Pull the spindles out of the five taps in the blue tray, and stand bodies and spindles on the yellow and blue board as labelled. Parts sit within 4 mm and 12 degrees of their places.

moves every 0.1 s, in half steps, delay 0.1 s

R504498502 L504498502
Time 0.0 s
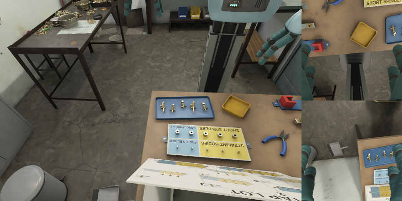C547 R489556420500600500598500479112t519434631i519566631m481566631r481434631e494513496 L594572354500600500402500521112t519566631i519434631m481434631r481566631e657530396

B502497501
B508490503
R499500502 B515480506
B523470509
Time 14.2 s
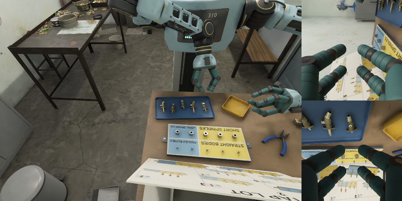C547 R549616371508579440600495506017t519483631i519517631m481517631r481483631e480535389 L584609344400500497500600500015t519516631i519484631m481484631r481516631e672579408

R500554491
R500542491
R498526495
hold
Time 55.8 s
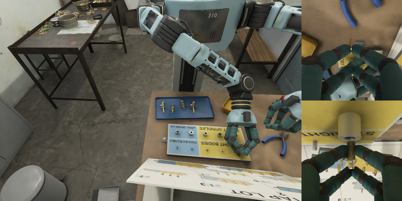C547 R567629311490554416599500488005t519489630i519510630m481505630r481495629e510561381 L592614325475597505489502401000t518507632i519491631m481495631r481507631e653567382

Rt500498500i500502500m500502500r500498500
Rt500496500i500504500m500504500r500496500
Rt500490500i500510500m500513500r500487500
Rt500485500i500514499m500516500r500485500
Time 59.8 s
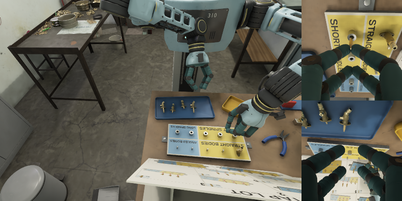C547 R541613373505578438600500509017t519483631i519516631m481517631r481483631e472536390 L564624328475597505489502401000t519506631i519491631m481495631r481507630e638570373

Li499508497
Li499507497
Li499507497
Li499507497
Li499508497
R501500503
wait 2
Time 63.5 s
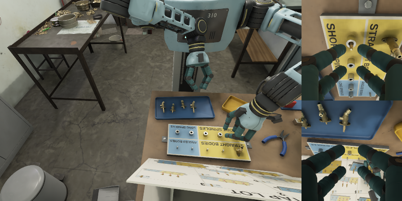C547 R541613373505578438600500509017t519483631i519516631m481517631r481483631e472536390 L564629328474596503489501401015t519515631i519484631m481484631r481515631e639572373

L499490502
L499480502
L499462502
L498448504
L498436504
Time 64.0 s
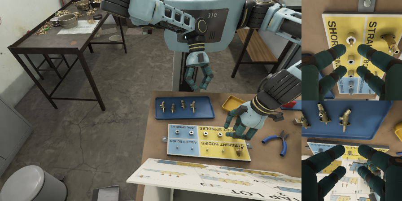C547 R541613373505578438600500509017t519483631i519516631m481517631r481483631e472536390 L564626328474596503489501401015t519515631i519484631m481484631r481515631e639571373

L498434504
L499442502
L499456502
hold
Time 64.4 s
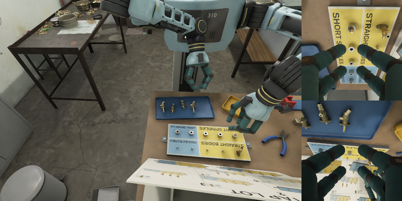C547 R541613373505578438600500509017t519483631i519516631m481517631r481483631e472536390 L564616328474596503489500401015t519515631i519484631m481484631r481515631e639567373

L499486502
hold
hold
hold
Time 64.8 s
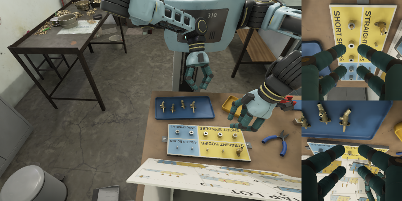C547 R541613373505578438600500509017t519483631i519516631m481517631r481483631e472536390 L564614328474596503489501401015t519515631i519484631m481484631r481515631e639566373

B500499500
B500490500
B500476500
R492498503501500498500 B500465500
B500464500
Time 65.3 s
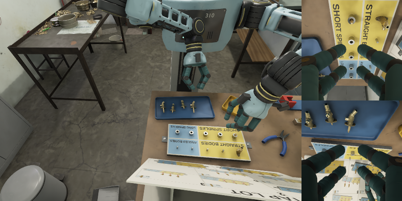C547 R536613373505578438600501509017t519483631i519516631m481517631r481483631e468536391 L559614328473596504489501401015t519515631i519484631m481484631r481515631e634566373

B500475500
hold
hold
hold
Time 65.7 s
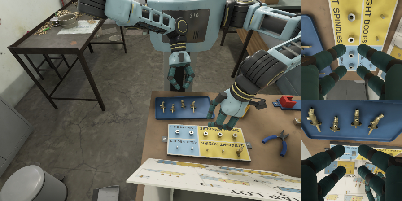C547 R525613374506578438600499509017t519483631i519516631m481517631r481483631e457536392 L548614329475597503489501401015t519515631i519484631m481484631r481515631e624566375

hold
hold
hold
hold
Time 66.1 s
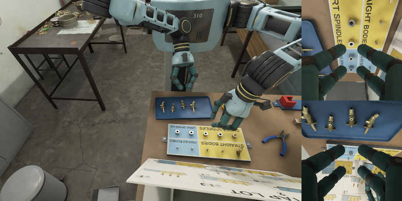C547 R526613374506578438600500509017t519483631i519516631m481517631r481483631e457536392 L549614329474596504489501401015t519515631i519484631m481484631r481515631e624566374

R504500502
hold
hold
hold
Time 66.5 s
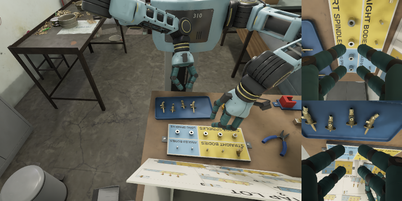C547 R527613374506578438600500509017t519483631i519516631m481517631r481483631e457536392 L550614329474596503489501401015t519515631i519484631m481484631r481515631e624566374

R498500504 L503498508508486512500
R499498506503500499500 L509496513517468525500
R499498511504500500500 L520496523533442548500
R498498514504500500500 L528494531549422565500
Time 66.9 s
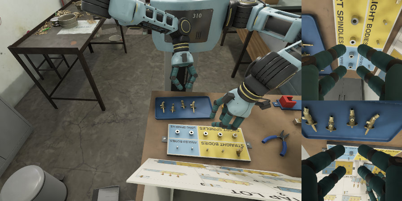C547 R526613374506579439600500509017t519483631i519516631m481517631r481483631e457536392 L550614330466594505498505400015t519515631i519484631m481484631r481515631e626567376

R498502514504500500500 L533494538569412579500
R498506514 L536494541585412583500
R497512512500500500500 L536494541599418586500
R498518508496500500500 L535494538611428584500
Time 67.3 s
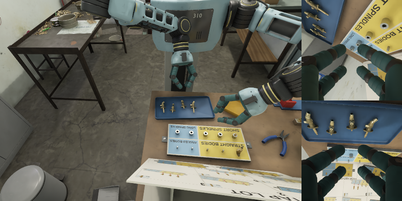C547 R526614376506580440600499509017t519483631i519516631m481517631r481483631e457536392 L554612336429569511531545416015t519516631i519484631m481484631r481515631e641575386

R498528504 L535494538618442583500
R499538497496502500500 L532496535620456580500
R499550493 L529496529603470568500
R499556488 L520498523580482555500
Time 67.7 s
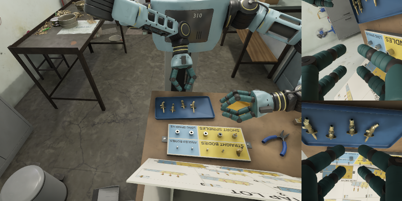C547 R526618376506579439600500509017t519483631i519516631m481517631r481483631e459538390 L558611342404524513519594470015t519516631i519484631m481484631r481516631e650583398

R499550488 L513498515552490535500
R497540492
R498524495
hold
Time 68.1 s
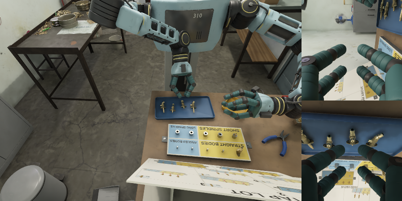C547 R526626374505579438600500508017t519483631i519516631m481517631r481483631e462542387 L561610344401501511501600499015t519516631i519484631m481484631r481516631e651588402

R499504502
hold
hold
R500508496
R501516487498498499500
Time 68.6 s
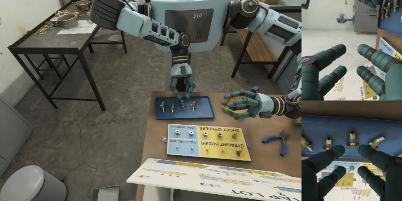C547 R526627374505579438600500508017t519483631i519516631m481517631r481483631e463543387 L561610344401501511501600500015t519516631i519484631m481484631r481516631e651588402

R501522483
R501524483
R500522487
R500520491
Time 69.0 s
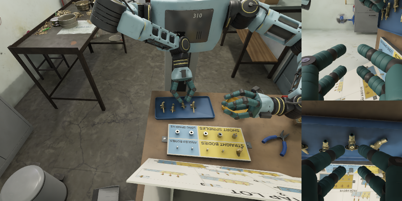C547 R527630371506578438600500509017t519483631i519516631m481517631r481483631e464544386 L561610344401501511501600500015t519516631i519484631m481484631r481516631e651588402

hold
R499506497
hold
hold
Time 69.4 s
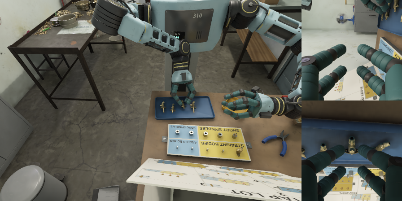C547 R527632370506578438600500509017t519483631i519516631m481517631r481483631e464546385 L561610344401501511501600500015t519516631i519484631m481484631r481516631e651588402

hold
Rt500504500i500495500m500495500r500505500
hold
Rt500504500m500495500r500505500
Rt500504500i500495500m500495500r500505500
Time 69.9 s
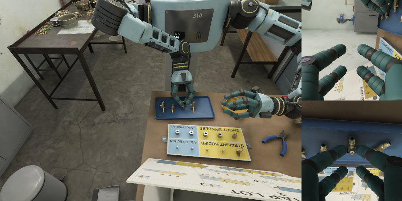C547 R527633370506578438600500509011t519486631i519513631m481513631r481487631e464546385 L561610344401501511501600500015t519516631i519484631m481484631r481516631e651588402

Rt500504500i500495500m500495500r500505500
Rt500504500i500495500m500495500r500505500
Rt500502500i500499500m500495500r500505500
Ri500497499m500498499r500502499
